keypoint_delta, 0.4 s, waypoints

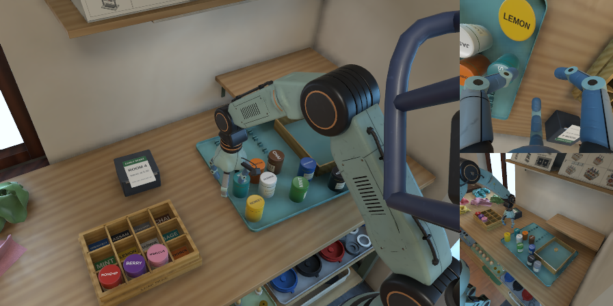R 40 859 736, -1 100 0, -94 -1 -33, 65, tips 0 -41 147, 35 20 146, -35 20 147. Base. Camera 974, 4 71 71, 100 -5 0

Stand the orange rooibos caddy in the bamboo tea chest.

R592508614505500502496500499i500500500m500500500
